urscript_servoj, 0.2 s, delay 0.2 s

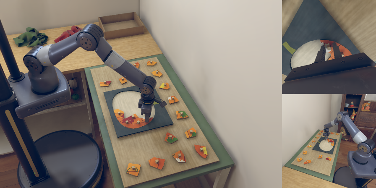R joints 49 65 59 0 57 -7, 441 -439 845, 0 0 -100, -67 -74 0, 27. Torso joints 540. Base. Camera -106 -1264 1915, 39 63 -67, 85 -53 0
servoj([0.8572, 1.1275, 1.0251, 0.0033, 0.9881, -0.1255])
rq_move(193)
set_torso([0.540])
set_base([0.000, 0.000, 0.0000])

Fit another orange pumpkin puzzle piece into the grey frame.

servoj([0.8175, 1.0493, 1.0808, 0.0030, 1.0108, 0.0123])
